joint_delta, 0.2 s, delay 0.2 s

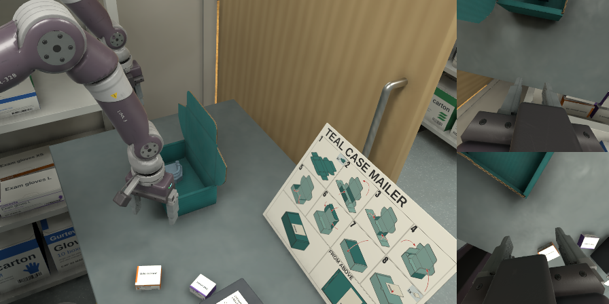R joints -3 35 25 100 4 18 -44, 440 -162 104, 3 2 -100, 69 -72 1, 83. L joints 6 39 15 93 1 25 -97, 516 235 149, 14 1 -99, -99 0 -14, 40. Torso joints 829. Base. Camera 266 -808 846, 38 67 -64, 89 -46 4

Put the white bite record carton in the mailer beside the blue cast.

R653484557555487419153500 L500500500500499500501500 B500500500
